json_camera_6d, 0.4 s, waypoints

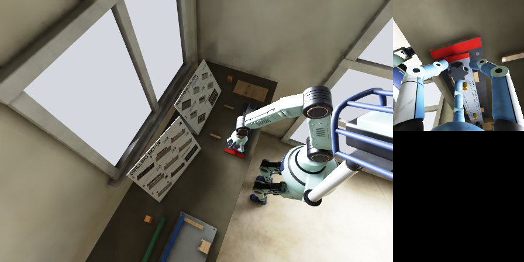R 253 87 1265, 4 47 88, -33 -83 46, 48, tips 0 -32 147, 28 16 147, -27 16 147. Base. Camera 1238, -3 -47 -88
{"arm": {"position": [0.253, 0.087, 1.265], "rotation": [-0.941, 0.314, -0.123, -0.335, -0.825, 0.455], "gripper": 0.048, "thumb": [0.000, -0.032, 0.147], "index": [0.028, 0.016, 0.147], "middle": [-0.027, 0.016, 0.147]}, "base": [0.000, 0.000, 0.000]}

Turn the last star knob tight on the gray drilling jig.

{"arm": {"position": [0.253, 0.088, 1.265], "rotation": [-0.258, 0.855, -0.451, -0.965, -0.210, 0.155], "gripper": 0.048, "thumb": [0.000, -0.032, 0.147], "index": [0.027, 0.016, 0.147], "middle": [-0.027, 0.016, 0.147]}, "base": [0.000, 0.000, 0.000]}
